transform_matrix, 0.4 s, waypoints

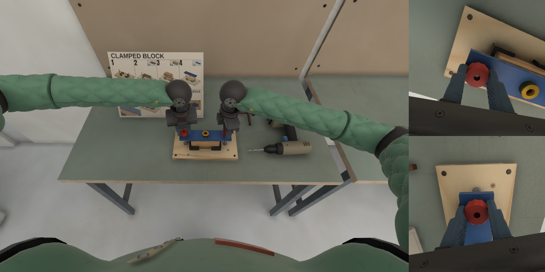R 598 -92 883, 0 0 -100, -98 -19 0, 30. L 599 84 885, 0 0 -100, 14 -99 0, 30. Base. Head 0 54. Camera 137 0 1513, 58 0 -82, 0 -100 0
right matrix: 0.194 -0.981 -0.003 0.598 -0.981 -0.194 -0.001 -0.092 0.000 0.004 -1.000 0.883; gripper: 0.030
left matrix: 0.990 0.144 0.002 0.599 0.144 -0.990 0.002 0.084 0.003 -0.002 -1.000 0.885; gripper: 0.030
base: 0.000 0.000 0.000
head: 0.001 0.948

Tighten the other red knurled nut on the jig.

right matrix: 0.382 -0.924 -0.004 0.598 -0.924 -0.382 -0.002 -0.092 0.000 0.005 -1.000 0.882; gripper: 0.016
left matrix: 0.939 0.345 0.002 0.600 0.345 -0.939 0.002 0.084 0.002 -0.001 -1.000 0.885; gripper: 0.017
base: 0.000 0.000 0.001
head: 0.002 0.947
